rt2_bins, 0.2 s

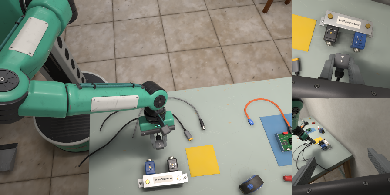R 520 -37 358, 44 85 -29, 89 -46 3, 110. L 503 532 102, 46 4 -89, 7 -100 -1, 27. Camera 710 502 846, -47 0 -88, 11 99 -5

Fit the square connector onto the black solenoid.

0 128 129 128 128 128 128 0 141 145 130 126 127 124 255
